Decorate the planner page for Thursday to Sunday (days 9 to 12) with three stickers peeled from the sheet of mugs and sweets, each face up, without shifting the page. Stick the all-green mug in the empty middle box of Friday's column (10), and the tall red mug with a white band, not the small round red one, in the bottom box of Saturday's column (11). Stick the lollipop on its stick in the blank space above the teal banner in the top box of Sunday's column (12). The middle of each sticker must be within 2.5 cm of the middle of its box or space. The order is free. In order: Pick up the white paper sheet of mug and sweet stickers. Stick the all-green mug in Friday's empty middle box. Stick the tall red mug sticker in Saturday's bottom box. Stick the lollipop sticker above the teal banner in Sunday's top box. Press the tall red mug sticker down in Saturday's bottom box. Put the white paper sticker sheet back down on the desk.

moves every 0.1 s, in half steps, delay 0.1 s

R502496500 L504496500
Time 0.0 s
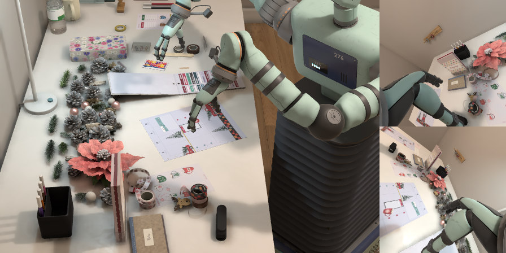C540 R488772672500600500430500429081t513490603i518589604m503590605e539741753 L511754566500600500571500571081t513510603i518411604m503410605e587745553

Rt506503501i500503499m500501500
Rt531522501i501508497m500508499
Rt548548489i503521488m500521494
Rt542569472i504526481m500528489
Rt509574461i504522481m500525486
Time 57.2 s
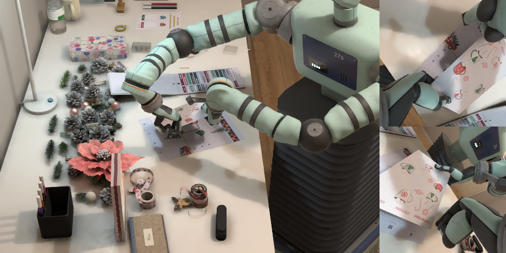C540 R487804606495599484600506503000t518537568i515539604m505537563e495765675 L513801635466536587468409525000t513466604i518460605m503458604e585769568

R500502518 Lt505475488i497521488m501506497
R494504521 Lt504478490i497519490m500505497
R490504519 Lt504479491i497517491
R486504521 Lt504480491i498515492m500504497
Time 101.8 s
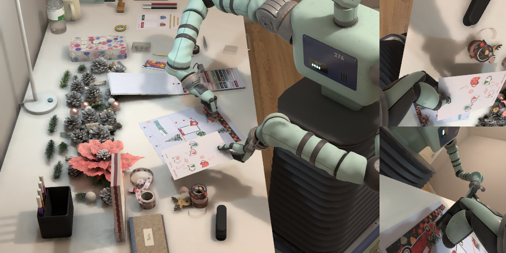C540 R521818649528594479557466425000t518537568i514540605m505537563e517755736 L525799587410519540476403492000t513465604i518460605m503458604e620769531

R453480474e484530475
R439492468
R434498464
R438500466
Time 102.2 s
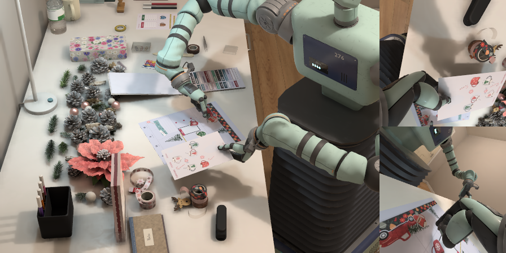C540 R511814644528594479557466425000t518537568i514540605m505537563e513759731 L525799587410519540476403492000t513465604i518460605m503458604e620769531

R451504471
R464510477
R477514486
R487512493
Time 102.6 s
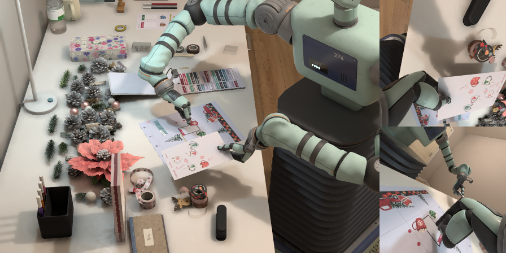C540 R500816637528593479557466425000t518537568i514540605m505537563e508765722 L525799587410519540476403492000t513465604i518460605m503458604e620769531

R496506498
hold
hold
hold
R502502500
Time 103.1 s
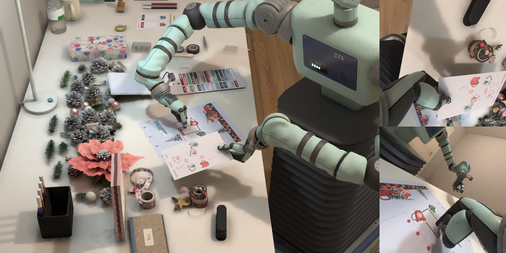C540 R497818636528594479557466425000t518537568i514540605m505537563e508767720 L525799587410519540476403492000t513465604i518460605m503458604e620769531

R502506500
R502504500
R502502502
Lt506464475i496527482m501510494
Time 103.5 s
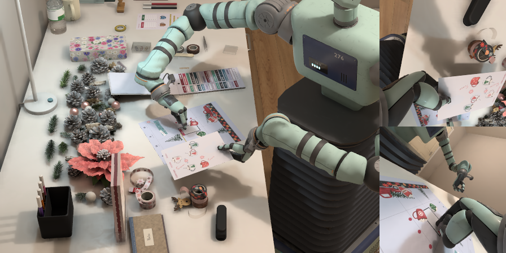C540 R497820636528594479557466425000t518537568i514540605m505537563e508769720 L525799587410519540476403492000t513465604i518460605m503458604e620769531

R504498504
R505496508
R505496512 Lm500509496
R505498512
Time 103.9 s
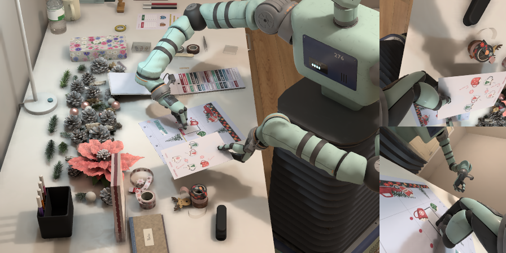C540 R498820637528594478557466425000t518537568i514540605m505537563e509768721 L525799587410519540476403492000t513465604i518460605m505458604e620769531

R505498512 Lm498508496
R505496508
R505496506 Lt507465476m497510494
Ri501500500 Lt508466477m499514492
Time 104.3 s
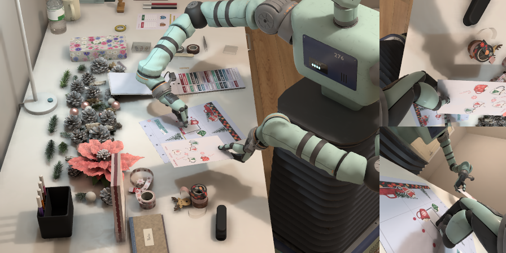C540 R498820639528594479557466425000t518537568i514540605m505537563e509767723 L525799587410519540476403492000t511464603i518460605m505455606e620769531

Ri500499500
Ri500501500 Lm501515491
Ri499500500
hold
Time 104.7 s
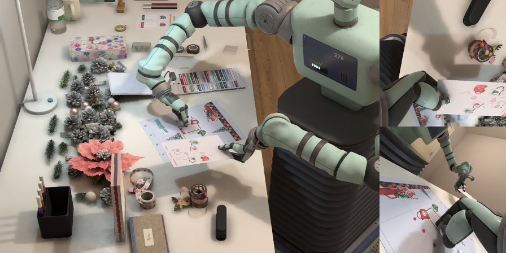C540 R498820640528594479557466425000t518537568i515539604m505537563e509767723 L525799587410519540476403492000t510464603i518460605m504456606e620769531

Lt510465477i496526483
Ri500501500
hold
hold
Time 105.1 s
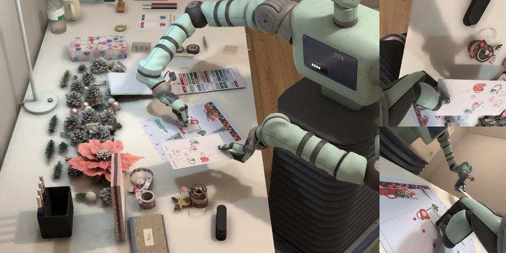C540 R498820640528594479557466425000t518537568i515540604m505537563e509767723 L525799587410519540476403492000t511465603i518460605m503456605e620769531

hold
Ri500501500
L500500500502500496500
R502500502i500501500 L496506498505498491500
Ri500501500 L492512497509494487500
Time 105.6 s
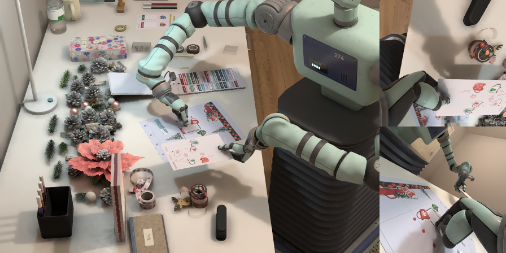C540 R498820640528594479557466425000t518537568i515538604m505537563e509767723 L524800587411521540474404491000t511465603i518460605m503456605e619769532

L487516495512494483500t510465476m502515490
R504498504 L484520496514494479500
R505498506 L484522496514492479500
R505498506 L485522495510494483500
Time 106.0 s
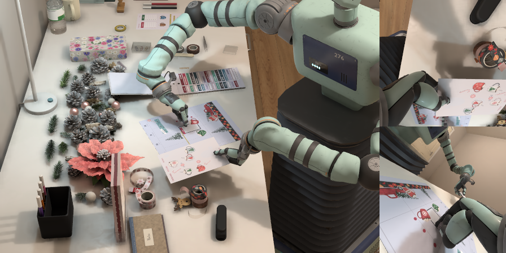C540 R498820640528594479557466425000t518537568i515538604m505537563e510767723 L521805585412529538461410481000t511465603i518460605m503457605e615769534

R505498506i499502501 L489524493507498489500
R505498508 L493520493
Ri499504501 L495514494
R504498504i499504501 L500508498500498500500
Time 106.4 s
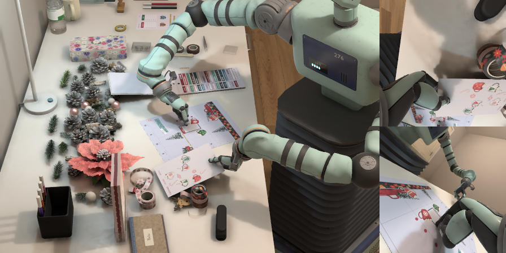C540 R499820641528594478557466425000t518537568i515539604m505537563e510767724 L518810584414534538456414476000t511465603i518460605m503457605e613771536

L502502500
Ri499504501
Ri499504501
hold
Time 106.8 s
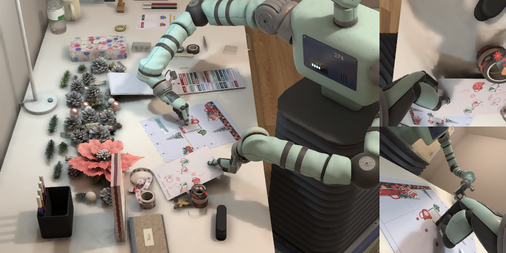C540 R499820642528594479557466425000t518537568i514540605m505537563e510767724 L518811584414534538456414476000t511465603i518460605m503457605e613771537

Ri499504501 L502496500t511465476
Ri499505501
hold
hold
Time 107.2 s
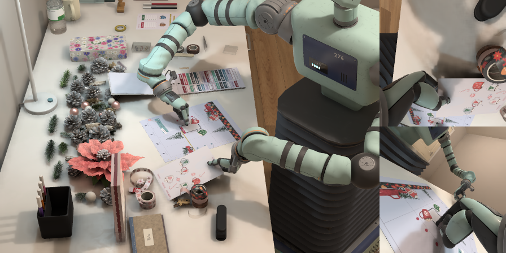C540 R499820642528594479557466425000t518537568i514541605m505537563e510767724 L518811584414534537456414476000t512465603i518460605m503457605e613771537

hold
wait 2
R502498504 L502498500
R503498508 L502500500498500502500
R503498508 L502500500496500502500
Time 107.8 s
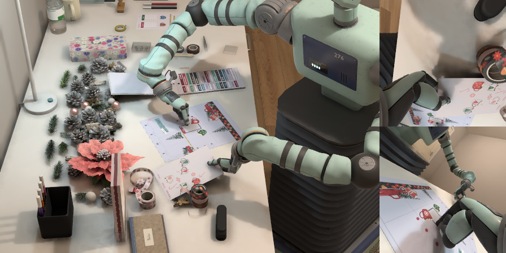C540 R499820642528594479557466425000t518537568i514542605m505537563e510766725 L518811584414534537456414476000t512465603i518460605m503457605e613771537

R503498508 L502500500496500502500
R501494508e504508502 L502500500496500502500
R502490504i499502500e506512501
R502486502 L502500500498500502500
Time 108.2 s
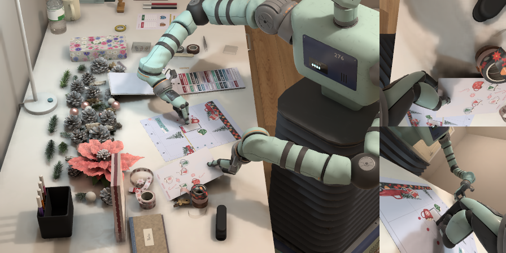C540 R499820644528594479557466425000t518537568i514542605m505537563e511767726 L517812584413533537457412478000t512465603i518460605m503457605e613771537

R502478498i500499500 L504500500496500502500
R498468484500506500500 L504500500496500502500
R493460465500510500500 L502500500498498502500
R484460441500516500500
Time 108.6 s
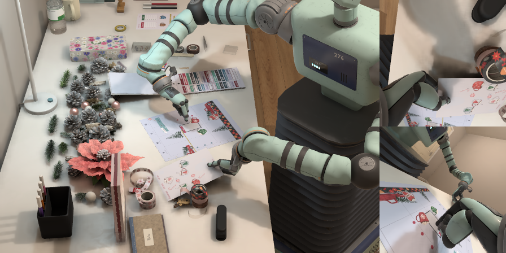C540 R498816642527594478556466424000t518537568i514540605m505537563e511765726 L518812584413533536458411480000t512465603i518460605m503457605e613772537

R479468424500522500500
R476482414500526500500
R475490410498528500500
R475494408498528502500
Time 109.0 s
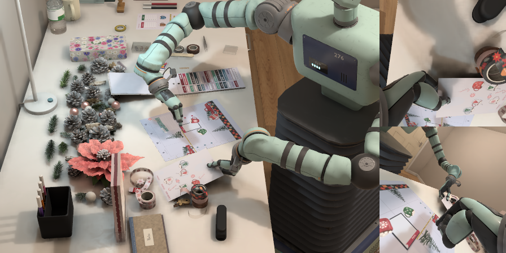C540 R493810627524594475544466417000t518537568i514541605m505537563e506767718 L517813583412533535459411480000t512465603i518460605m503457605e613772537

R475496408498528502500
R475496408498530502500
R475498408500530500500
R476500412500528500500e481508431 Lt512464475i497527482m502515490
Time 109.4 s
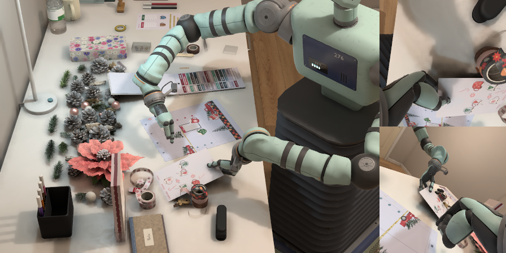C540 R486810604518594470523466409000t518537568i514541605m505537563e501772702 L517813583412533535459411480000t512465603i518460605m503457605e613772537

R478504418498524502500e486508433
R484516435498518502500
R487526453500514502500
R493526469500510502500 Li497526483
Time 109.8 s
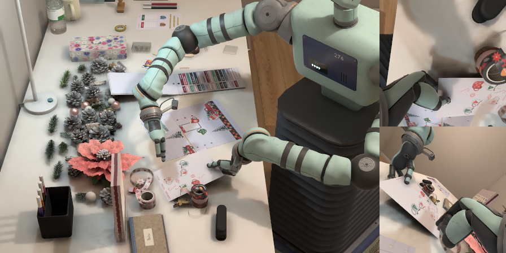C540 R482812589514594467510466406000t518537568i514541605m505537563e499774692 L517813583412533535459411480000t512465603i517460605m503457605e613772537

R496520482
R501508492
R502500498500502502500
hold
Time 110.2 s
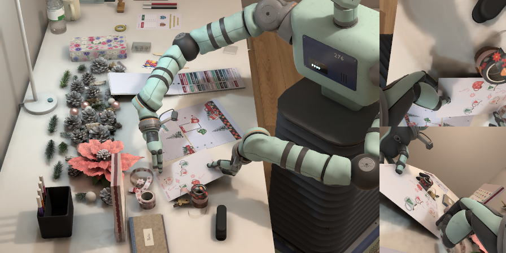C540 R480817584512594467506466406000t518537568i514541605m505537563e500777687 L517813583412533535459411480000t512465603i518460605m503457605e613772537

hold
hold
hold
R502500500
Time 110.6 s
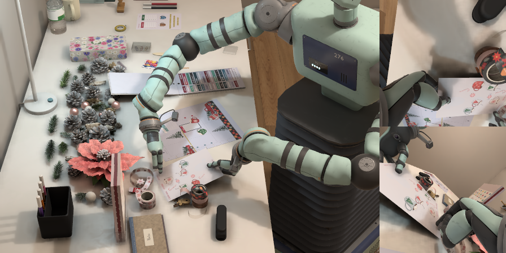C540 R480817584511594467505466406000t518537568i514541605m505537563e500777687 L517813583412533535459411480000t512465603i518460605m503457605e613772537

R502504500
R504504500
R504502500
R502502502
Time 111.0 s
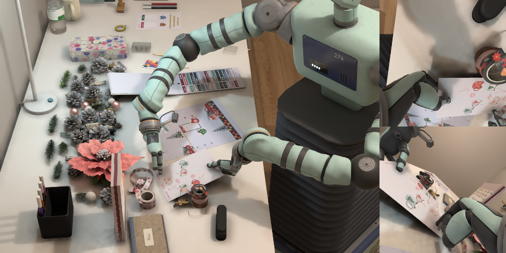C540 R480818584511594467505466406000t518537568i514541605m505537563e500777687 L517813583412533535459411480000t512465603i518460605m503457605e613772537

R502502502
R504502500
R504502500
R502502500500500500500
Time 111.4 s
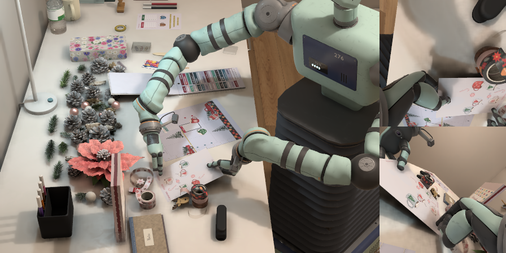C540 R480819584511594467505466406000t518537568i514540605m505537563e500778687 L517813584412533535459411480000t513465603i518460605m503457605e613772537

hold
hold
hold
hold
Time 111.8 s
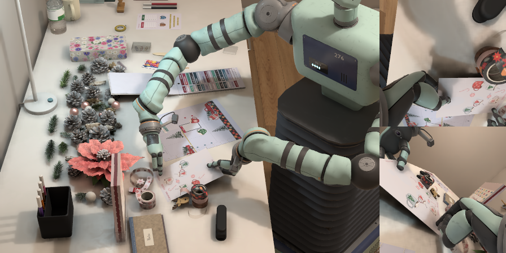C540 R480819584511594466505466406000t518537568i514540605m505537563e500778687 L517813584412533535459411480000t513465603i518460605m503457605e613772537

Lt506480491i498514493m501508495
L502494500t499500500i500501500m500501500
Lt500501500i500499500m500499500
Lt500501499i500499500m500498499
Lt501501499i500498500m500498499
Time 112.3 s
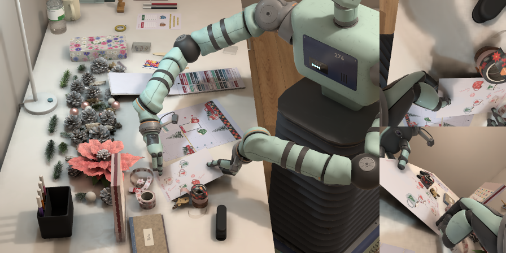C540 R480819584511594466505466406000t518537568i514540605m505537563e500778687 L517813583412533535459411480000t512468604i518458605m503455605e613772537

Lt501502500i500498500m500498500
Lt501507501i500488500m500492501
Lt500506501i500487500m500491501
Li499492500m501492500
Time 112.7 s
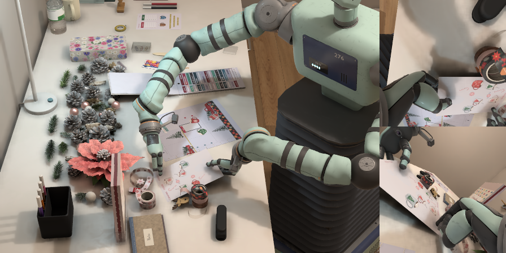C540 R480819584511594467505466406000t518537568i514540605m505537563e500778687 L517813583412533535459411480012t513473604i518449605m503447605e613772537

Li500498500
L504496500498502500500i500502500
R502502502 L502496500496502500500
L504498500490504497500i500501500m500502500
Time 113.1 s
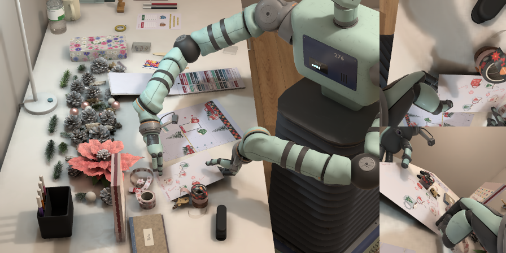C540 R480819584511594466505466406000t518537568i514540605m505537563e501778687 L517812583412533535459411482017t512474604i518447606m504443605e613771537

L506502499483506494500m500503500
L508504499477508492500m500503500
Ri500499500 L510504499475510492500
L512504499475510492500m500502500
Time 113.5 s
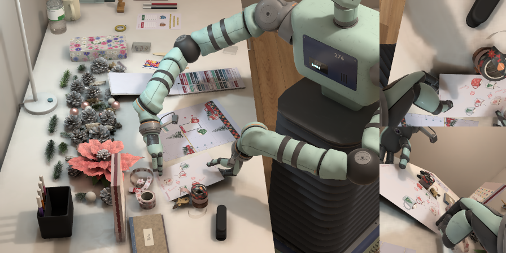C540 R480819584511594467505466406000t518537568i514541605m505537563e501778687 L519814583417543535454411498015t512474604i518447606m504446605e609766537

L514504499475510490500
R502502500 L516504498475510490500
L516502498477508492500
L518502498485506495500
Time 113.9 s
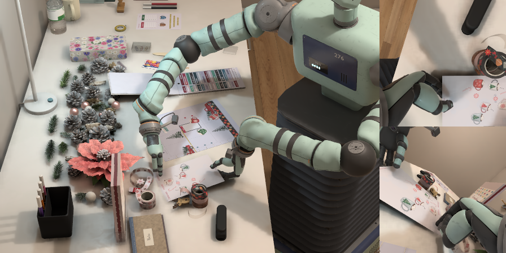C540 R480819584511594466505466406000t518537568i514540605m505537563e501778686 L522816583422554531449416518014t512474604i518447606m504448605e605759537

L520502498
L524500498498502498500m499498500
R504502502 L528498495
L532496495500500500500m499496501
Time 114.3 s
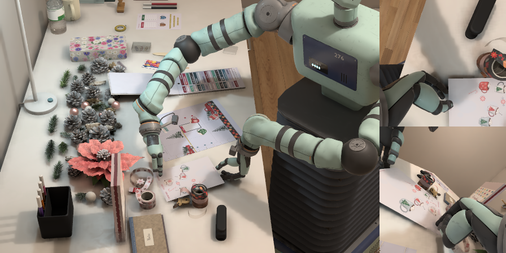C540 R480820584511594467505466406000t518537568i514540604m505537563e501779687 L527816582423556531448417521013t512474604i518447605m503450604e607758535

L536492497m500495502
R502500500 L536484497
L534478495m500497501
R502502502i500501500 L526480496m500501500
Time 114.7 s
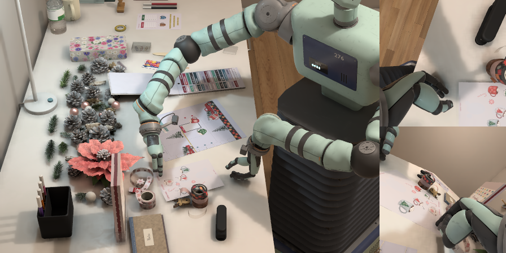C540 R480820584511594467505466406000t518537568i515540604m505537563e501779686 L534814581423556531448417521016t512474604i518447605m503445606e612757531

Lm500502499
hold
R502502500
Ri500501500
